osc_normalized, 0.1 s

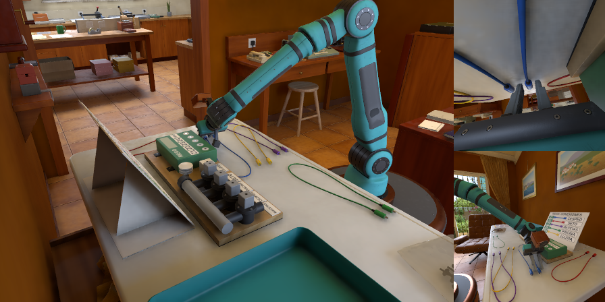R 741 -179 18, 13 -72 -69, 98 18 0, 24. Camera 980 999 558, -24 -86 -46, -96 27 -1

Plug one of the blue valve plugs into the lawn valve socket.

[0.000, 0.003, -0.003, 0.005, -0.004, 0.000, 1.00]
